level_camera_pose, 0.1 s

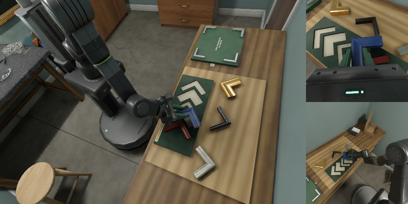R 7 664 354, 71 68 17, 25 -2 -97, 32. Base. Camera 1599, -16 83 53, 98 19 0
R502666338571568517525498403032 B500500500

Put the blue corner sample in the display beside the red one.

R496668342574563526534499406022
